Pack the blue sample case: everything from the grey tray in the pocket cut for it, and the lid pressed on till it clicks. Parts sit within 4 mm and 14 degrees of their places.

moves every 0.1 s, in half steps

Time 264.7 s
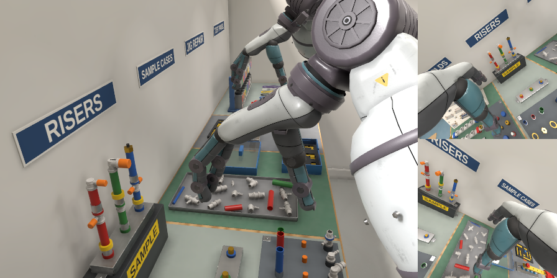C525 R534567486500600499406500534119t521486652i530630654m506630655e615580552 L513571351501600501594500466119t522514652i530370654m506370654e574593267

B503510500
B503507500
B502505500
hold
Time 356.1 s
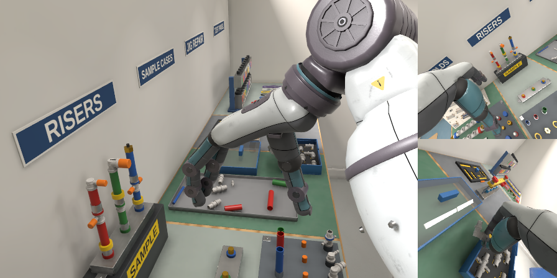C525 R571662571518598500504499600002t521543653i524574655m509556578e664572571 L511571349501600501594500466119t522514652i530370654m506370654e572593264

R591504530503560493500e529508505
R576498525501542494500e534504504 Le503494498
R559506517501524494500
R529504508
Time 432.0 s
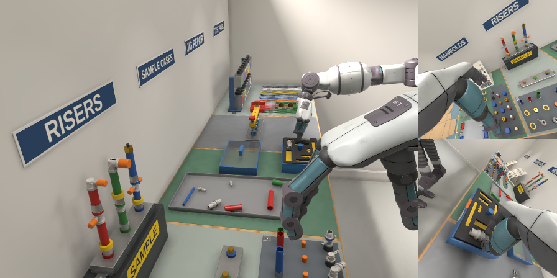C525 R596663600481598505463498407009t521537653i524579655m509555586e718595595 L541570334500600501600500492119t522514652i530370654m506370654e622593269

Rm500500506
Rm500499504
R500492500m500500503
R502474499m500500502
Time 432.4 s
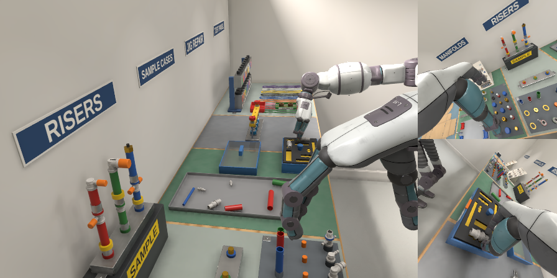C525 R596662600481598505463498407009t521537653i524579655m509554591e718595595 L541571334500600501600500492119t522514652i530370654m506370654e622593269

R504454500e509506496
R504442500e503508498
R502446499
R499468498
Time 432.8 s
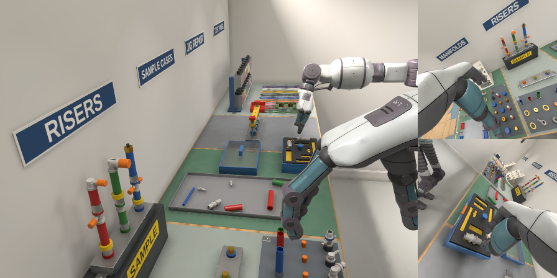C525 R597651600480598505463498407009t521537653i524579655m509554593e720596595 L541570334500600501600500492119t522514652i530370654m506370654e622593269

hold
R498500501
hold
Rt500499500i500501500
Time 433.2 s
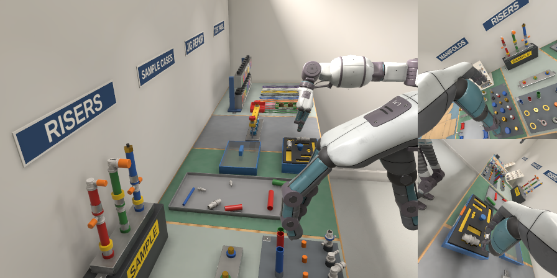C525 R597650600481598505463498407010t521537653i524579655m509554593e719596595 L541571334500600501600500492119t522514652i530370654m506370654e622593269

Rt500492502i499510502
Rt500476503i498527502
Rt500465501i498539499
Rt500464498i499536496
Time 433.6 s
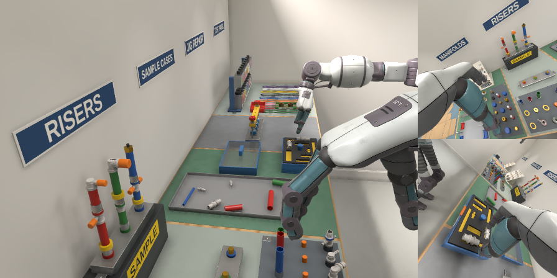C525 R597650600481598505463498407036t521521656i522599658m509554593e719596595 L541570334500600501600500492119t522514652i530370654m506370654e622593269

Rt500474496i500523495
Rt500484497
hold
hold
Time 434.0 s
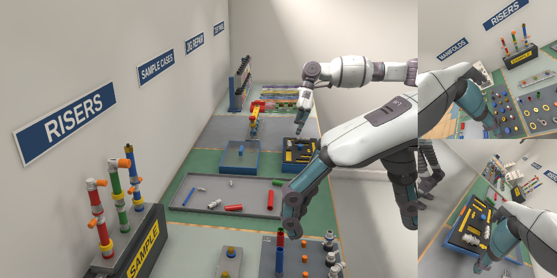C525 R597650600481598505463498407082t521487652i522625654m509554593e719596595 L541570334500600501600500492119t522514652i530370654m506370654e622593269

R479502485t500506501i500498500
R454504470500502500500t500510501i500495500
R430506455499514498500t500512501i500493500
R416508444496528498500t500511501i500494499
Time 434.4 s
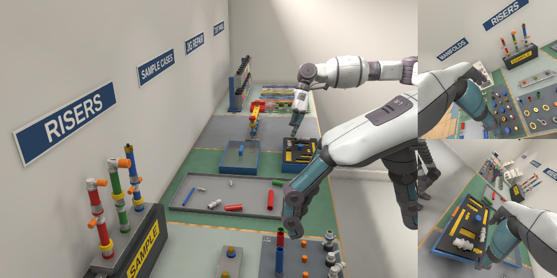C525 R588651594481598506459497409069t521496653i522617656m509554593e713593597 L541570334500600501600500492119t522514652i530370654m506370654e622593269

R407510437496536498500t500511500i500495498e449484514
R403510434496538498500t500511500i500494499e436480515
R400508434497538499500t500510499i499493500e430476514
R400510434496540500500t501509494i500491496
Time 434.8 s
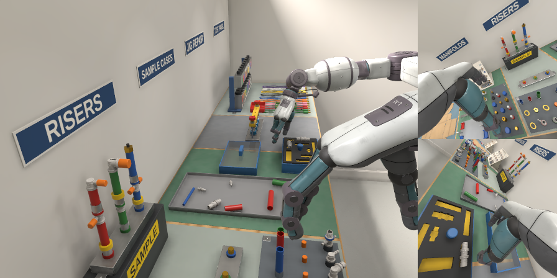C525 R568653581487599507436497423051t521510653i521608655m509554593e699588600 L541570334500600501600500492119t522514652i530370654m506370654e622593269

R400508434496540500500t502511486i501490490
R400508434496538500500t502510483i502490485
R400508434497538502500t502506486i503491485
R400508434497540502500t500506493i502491491
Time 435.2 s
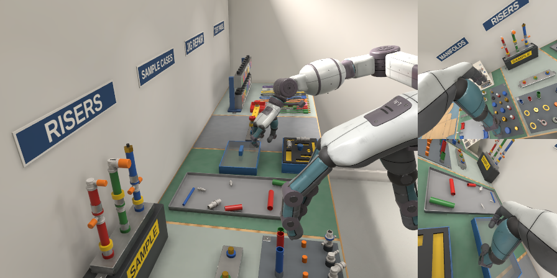C525 R547655567490599507417496444030t524523636i524593639m509554593e680583602 L541570334500600500600500492119t522514652i530370654m506370654e622593269

R400510434497540502500t500507497i502491496
R399508432495538503500t500510499i501490499e390472488
R399510432495538503500i500495500e384470480
R398506435497538502500t500505500i500495500e383476473
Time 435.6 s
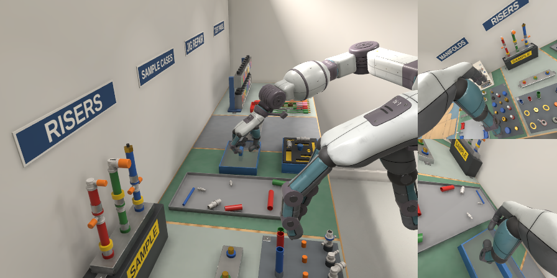C525 R528657555492600506406495466016t524532633i526583635m509554593e657577599 L541570334500600500600500492119t522514652i530370654m506370654e622593269

R399510436497540502500t500503500i500499500e380484466
R399510436495540503500t500496500i500497499m500500499e383490459
R398506435496540505500t500497500i500499500m499500500e379494449
R400508434498538504500t500501500i500498500e383502445
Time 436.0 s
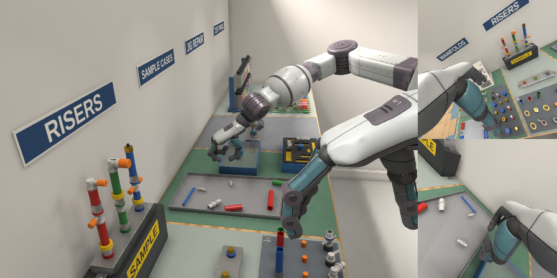C525 R504658540494600504400494498014t524532633i526580635m509554592e631574591 L541570334500600501600500492119t522514652i530370654m506370654e622593269

R401512435498538504500t500504500m500500501e382508436
R399512436496540505500t500504500e388508430
R408526443496538505500t500501500i500498500m500501500e395514425
R424546452499534506500m500500497
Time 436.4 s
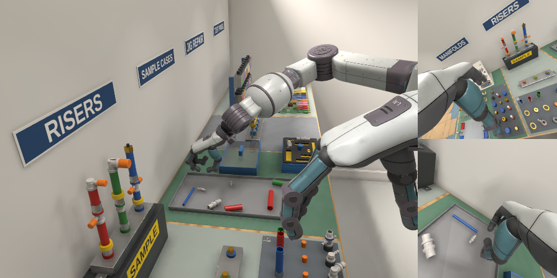C525 R486661527493600502403493522010t524536633i526579635m509554593e608576576 L541570334500600500600500492119t522514652i530370654m506370654e622593269

R444552465500526504500t500501500i500500501m500501500
R464550478499516503500i500499500m500500501
R482528490i500501500
Rt500501500
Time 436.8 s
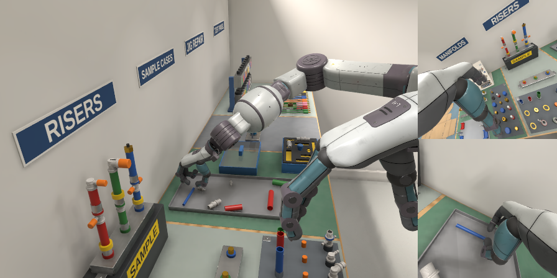C525 R475672521493600502408492538009t524537633i526578635m509554593e597582567 L540571334500600501600500492119t522514652i530370654m506370654e622593269

R500500500501500502500
hold
R499502498
R493506485
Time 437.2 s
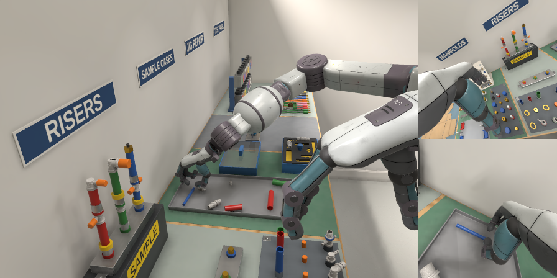C525 R475672521492600503408492538009t524537633i526579635m509554593e597582567 L541570334500600501600500492119t522514652i530370654m506370654e622593269

R485512474e479502478
R482518469
R484522472
R490528480
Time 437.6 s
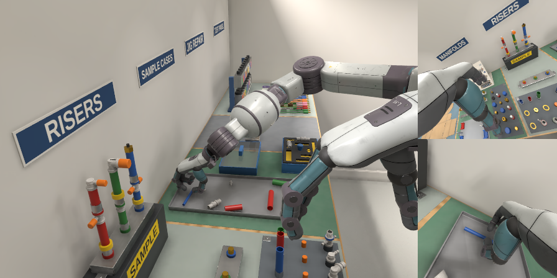C525 R472675515492600503408492538009t524538633i526579635m509554593e592584562 L541571334500600501600500492119t522514652i530370654m506370654e622593269

R492526491
R496522498
R499518498
hold
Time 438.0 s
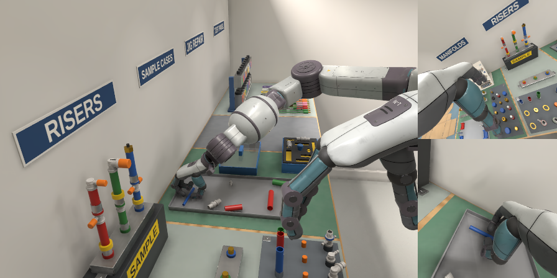C525 R471680513492600503408492538008t524538633i526579635m509554593e591587560 L541570334500600501600500492119t522514652i530370654m506370654e622593269

hold
hold
Rt501499501
Rt501500501i500498500
Rt501504501i501495500
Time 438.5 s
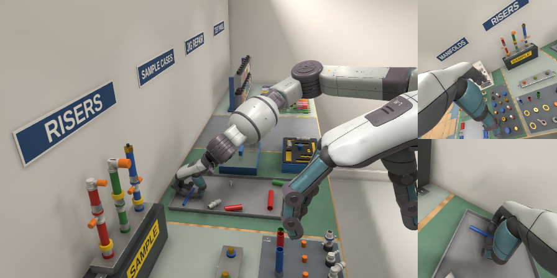C525 R471680513492600503408492538008t524538632i526578635m509554593e591587560 L541570334500600501600500492119t522514652i530370654m506370654e622593269

hold
Ri500495500
Rt500502501i500495500
Rt500502501i500495500
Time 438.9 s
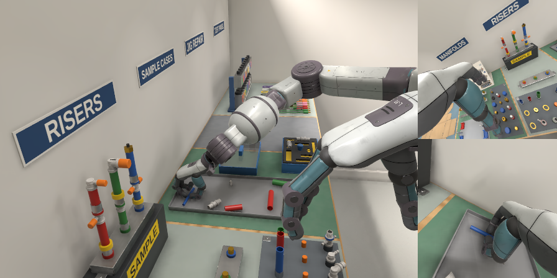C525 R471680513492600503408492538000t524542633i527572636m508554593e591587560 L541570334500600501600500492119t522514652i530370654m506370654e622593269

Rt500503500i501495500
Rt500503500i501495500
Rt500500499i500499499
Rt500501499i500499498m500500497
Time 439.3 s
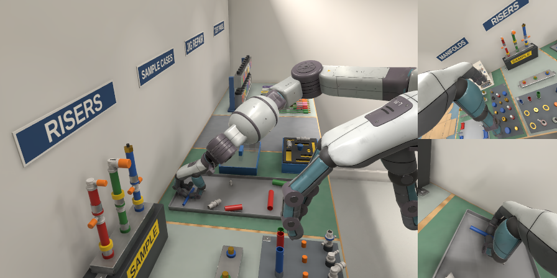C525 R471680513492600503408491538000t524544633i527568635m508554593e591587560 L541570334500600501600500492119t522514652i530370654m506370654e622593269

Rm500499496
R501498502t500503500i500497499m500500496
R501490502m500500496
R499482503e502484503
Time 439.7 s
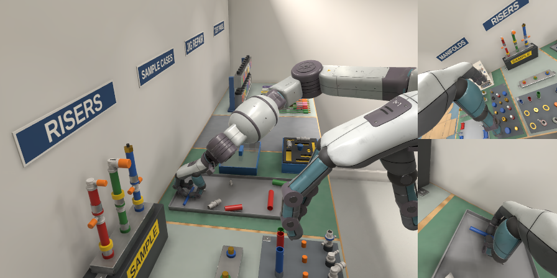C525 R471679513492600503408492538000t524544633i527568635m509554587e591587561 L541571334500600501600500492119t521514652i530370654m506370654e622593269

R500474500t501502499m500500496
R500462500
R502450499
R508430505e511464514
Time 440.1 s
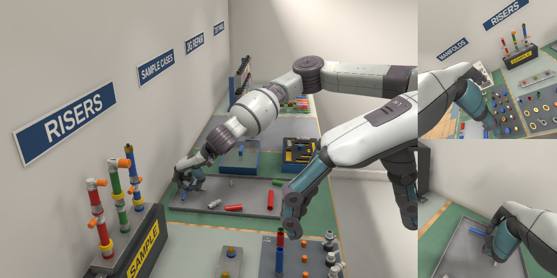C525 R471670513492600503408491538000t525544633i527568635m509554584e592583562 L541571334500600501600500492119t522514652i530370654m506370654e622593269

R521420510502500499500e522454524
R556436528e547460546
R589464545502498499500
R608486556502498499500
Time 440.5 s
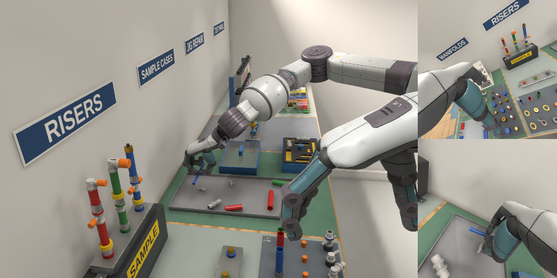C525 R485658520491600504407490537000t525544633i527568635m509554584e602575571 L541571334500600501600500492119t521514652i530370654m506370654e622593269

R612498559503498498500e593496573
R611502557e597498568
R611504554502498496500e601502564
R611502554e608504561
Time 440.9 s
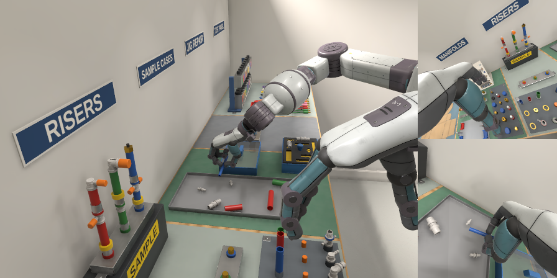C525 R508658532492599506407490535000t525544633i527568635m509554584e623575586 L540571334500600501600500492119t522514652i530370654m506370654e622594269

R611502554501498497500e611508554
R614506555502498496500e615512549
R612500556e621512543
R612504556501498497500e629518538
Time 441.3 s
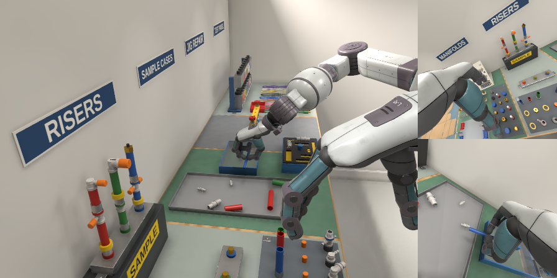C525 R532658544492599508406490534000t525544633i527568635m509554584e647577597 L541571334500600501600500492119t522514652i530370654m506370654e622594269

R610504555501498497500
R610502555503498498500
R612502556503498498500
R612502556
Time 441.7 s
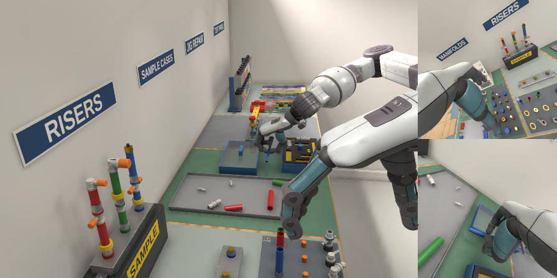C525 R556658555493599510406490532000t525544633i527568635m509554584e677583602 L541571334500600501600500492119t522514652i530370654m506370654e622594269

R610502555501498497500
R609500554502496499500e653528482
R609500554503498498500e655528474
R610502555e649530461
